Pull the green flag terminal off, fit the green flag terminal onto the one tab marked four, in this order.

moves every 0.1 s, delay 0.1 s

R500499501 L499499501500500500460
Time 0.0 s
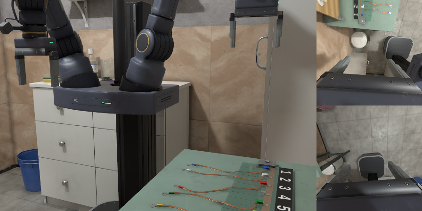C511 R415528460500600500409500540110e393429524 L568502464500600500408500540110e520418521

L498500496500498500460
L496502487499494500460
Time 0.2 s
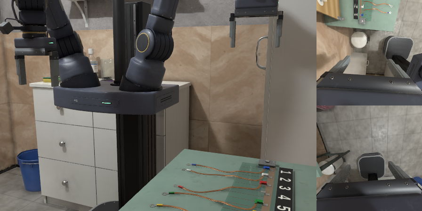C511 R415528460500600500408500540110e393429524 L568502464500600500408500540110e520418521

L494504475498489499500
L491507463498485499460
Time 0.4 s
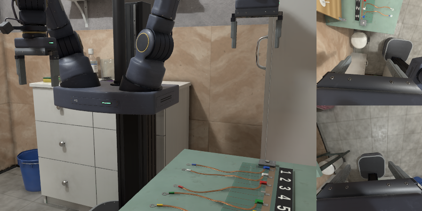C511 R415528460500600500409500540110e393429523 L567502459500600499406500534096e521419519

L489511455498481499460
L488513452497479499460
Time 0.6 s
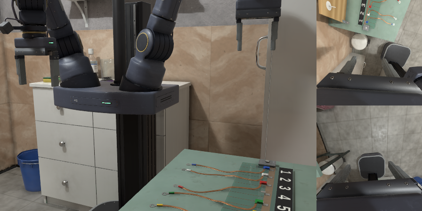C511 R415528460500600500409500540110e393429523 L565504450501600498403501523067e524420516

L487515451497479499461
L487516452497479499500
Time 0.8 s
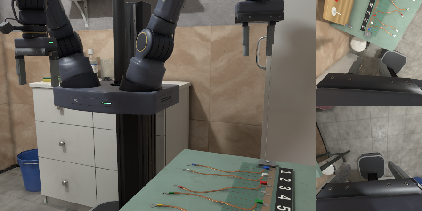C511 R415528460500600500409500540110e393429523 L563508439502600497400502507038e528423510

L488519452497478499500
L489520453496478499500
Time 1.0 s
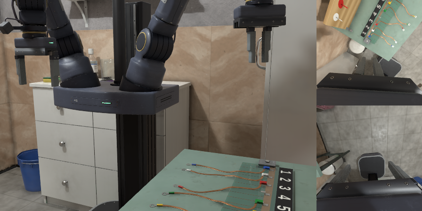C511 R415528460500600500409500540110e393429524 L561511431503600496400503495021e531427502

L489521454496479498500
L489523454497478498500
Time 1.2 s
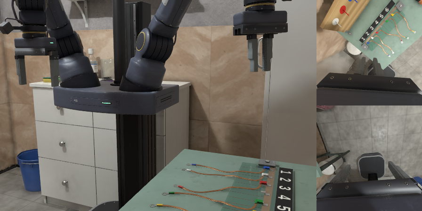C511 R415528460500600500409500540110e393429524 L558516418505600494403503474021e533431494

L489525456497479499500
L490528457497479499500
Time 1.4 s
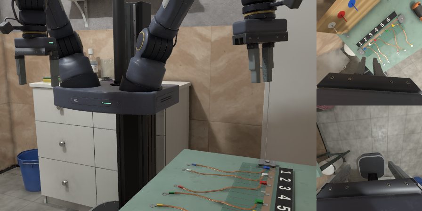C511 R415528460500600500409500540110e393429524 L556522408507600493409504459021e533436486

L490530458497478499500
L491531461496478499500
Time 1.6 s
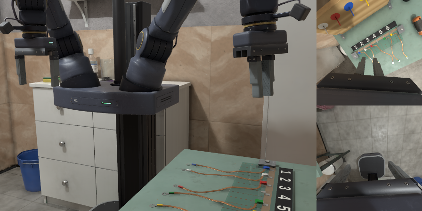C511 R415528460500600500409500540110e393429524 L554528398509599493416504445021e532442477

L491534462496479498500
L492537464497479498500
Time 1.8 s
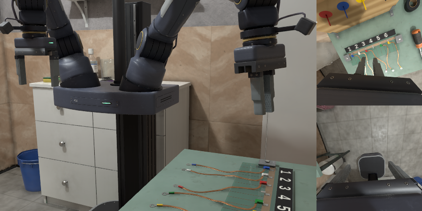C511 R415528460500600500409500540110e393429524 L552535389511599492427503432021e530450469

L493538469497479499500
L495538475497480499500
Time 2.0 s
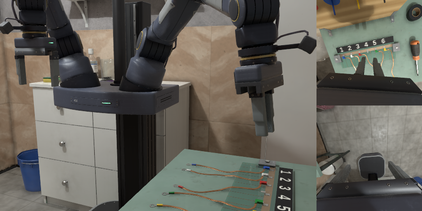C511 R415528460500600500409500540110e393429524 L550544381513599493438502421021e527459461

L496533482497484499500
L497527489498488499500
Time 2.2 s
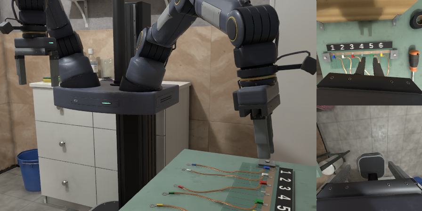C511 R415528460500600500409500540110e393429524 L549552376515599493450501413021e524469455

L499518494498492499500
L500511497498495499500
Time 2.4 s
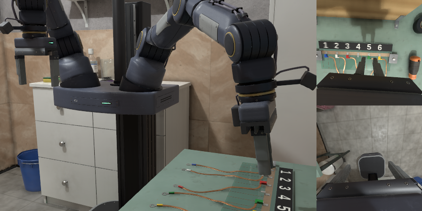C511 R415528460500600500409500540110e393429524 L548558374516599493457501410021e523476452

L500504500499498500500
L500501501500499500500
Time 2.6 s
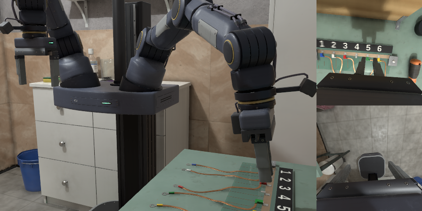C511 R415528460500600500409500540110e393429524 L548560373516598493460500408021e522478451

hold
hold
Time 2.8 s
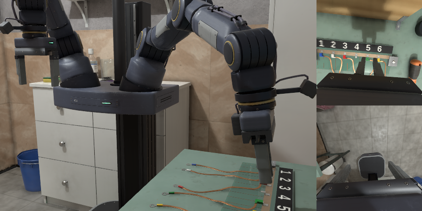C511 R415528460500600500409500540110e393429524 L549560373516598493461500408021e522479451

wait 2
L499498502
L499497503
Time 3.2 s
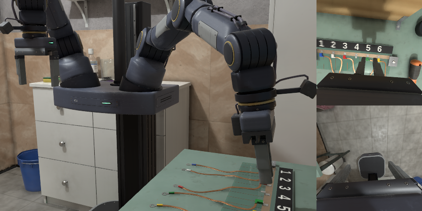C511 R415528460500600500409500540110e393429524 L549560373516598493461500408021e522479450

hold
hold
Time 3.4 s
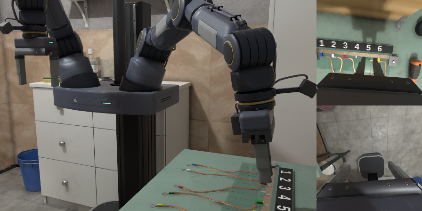C511 R415528460500600500409500540110e393429524 L548560373516598493460500408021e522479451

hold
L500505503
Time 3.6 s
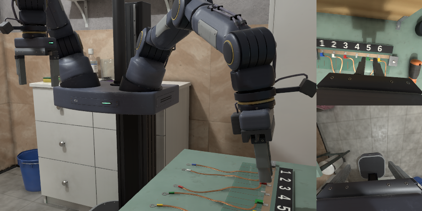C511 R415528460500600500409500540110e393429524 L548560373517598493460500408021e522478451

L501512503
L501518503
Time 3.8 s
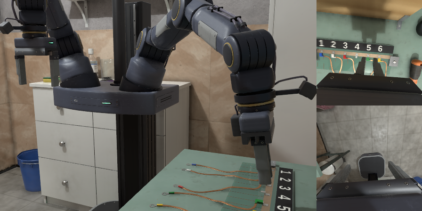C511 R415528460500600500409500540110e393429524 L549562374516598493460500408021e522478451

L501520503
L500518504500501500500e504511499
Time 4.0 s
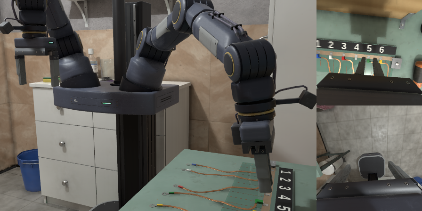C511 R415528460500600500409500540110e393429524 L549566374516598493461500408021e522481450

L500514503
L499510502
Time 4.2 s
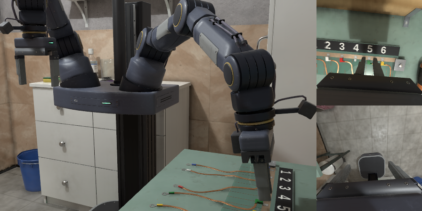C511 R415528460500600500409500540110e393429524 L549570374516598493460500408021e523483450

L499505501
L499501501
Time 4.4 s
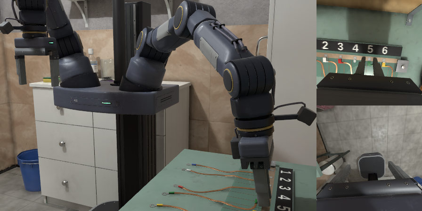C511 R415528460500600500409500540110e393429524 L549572375516598493460500408021e523484450

hold
hold
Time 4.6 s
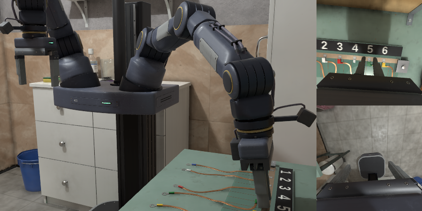C511 R415528460500600500409500540110e393429524 L549573375516598493460500408021e523485450

L499499502499500500479
hold
L500498501
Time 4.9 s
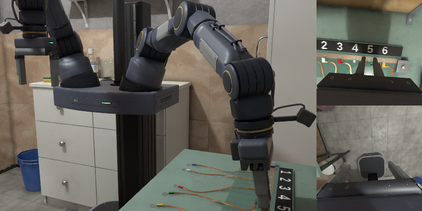C511 R415528460500600500409500540110e393429524 L549573375516598493460500408021e523484450

hold
hold
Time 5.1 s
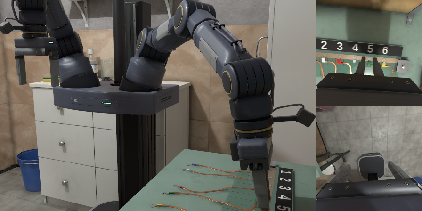C511 R415528460500600500409500540110e393429524 L549573375516598492460500408021e523484450

hold
hold
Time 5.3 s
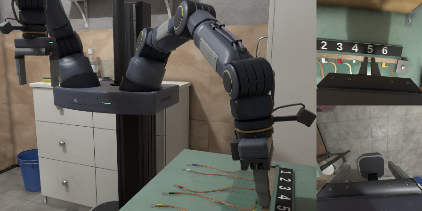C511 R415528460500600500409500540110e393429524 L549573375516598492460500408009e523484450

hold
L497499503501500501500
L495499504
L493499505501500502500
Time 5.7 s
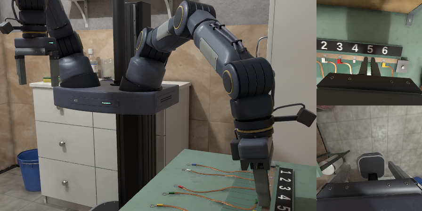C511 R415528460500600500409500540110e393429524 L549573375516598493460500408009e524484450

L491499506
L489499507
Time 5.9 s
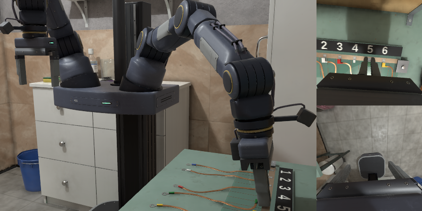C511 R415528459500600500409500540110e393429524 L549573375516598492460499408009e524484450

L488499507
hold
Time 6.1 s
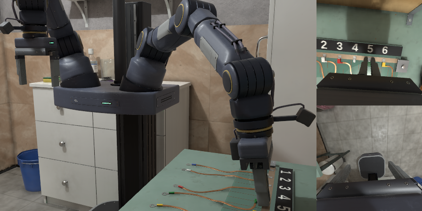C511 R415528459500600500409500540110e393429524 L548573375516598492460499408009e523483450

hold
hold
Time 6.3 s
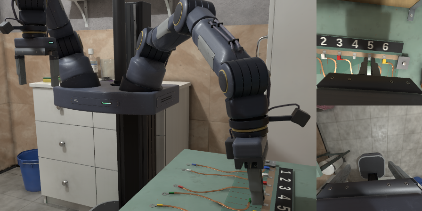C511 R415527460500600500409500540110e393429524 L546573376515599493460500409009e523482450

L500500501
R500500501 L500499502
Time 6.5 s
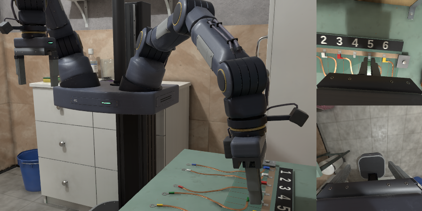C511 R414528460500600500409500541110e393429524 L545572376514599494460500409009e523482450

hold
L500494501499500499500
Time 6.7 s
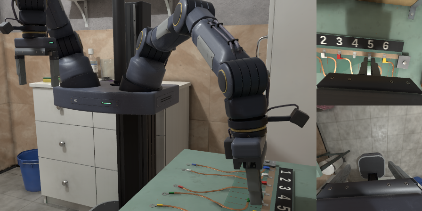C511 R415528460500600500408500540110e393429524 L546573376514599494460500408009e523482450

L500491501499500498500
R500499501 L500490503
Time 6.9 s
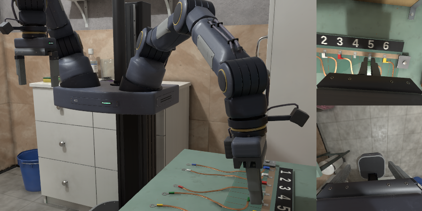C511 R415528460500600500409500540110e393429524 L546572376515599493460500408009e523481450

R500499501 L501491506
L505493511
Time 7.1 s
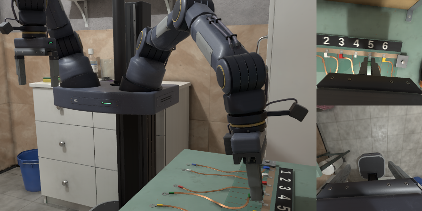C511 R415528460500600500409500540110e393429524 L546570376516598493460500408009e523479451

L508495517
L509499519
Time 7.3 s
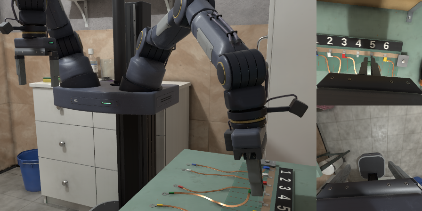C511 R415528460500600500409500540110e393429524 L547569378516598493460500408009e523476452

L509501519
L507504514
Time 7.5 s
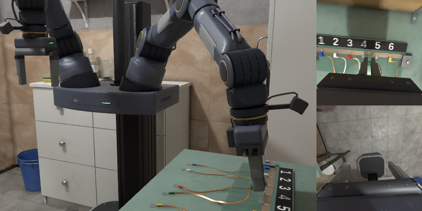C511 R415528460500600500409500540110e393429524 L548569381516598493460500408009e525472454

L504505508
hold
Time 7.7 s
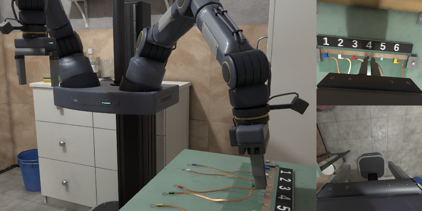C511 R415528460500600500409500540110e393429524 L551570385516598493460500408009e526471455

hold
hold
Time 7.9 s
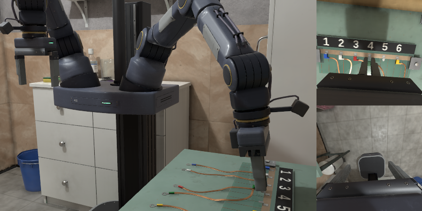C511 R415528460500600500409500540110e393429524 L551571386516598493460500408009e527471455

L499501501
L499503501
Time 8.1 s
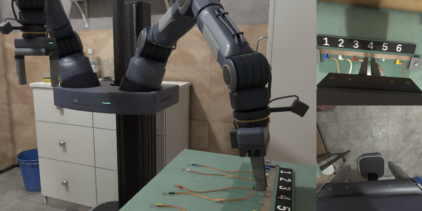C511 R415528460500600500409500540110e393429524 L551571386516598493460500408009e527471455

L500504501
L500502501
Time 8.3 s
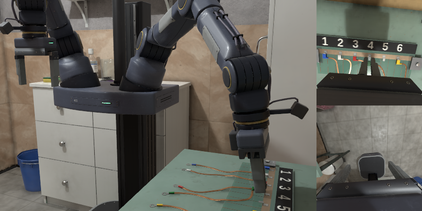C511 R415528460500600500409500540110e393429524 L551572386516598493460500408009e527472454

L501500500
L502499500
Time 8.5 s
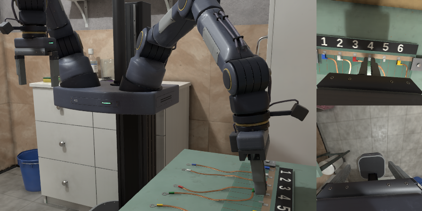C511 R415528460500600500409500540110e393429524 L551573386516598493460500408009e527472454

L503498500499500499500
L503498500
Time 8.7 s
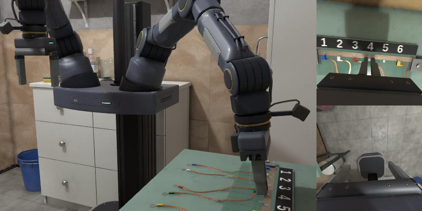C511 R415528460500600500409500540110e393429524 L552573385516598493460500408009e527473454

L503498500
hold
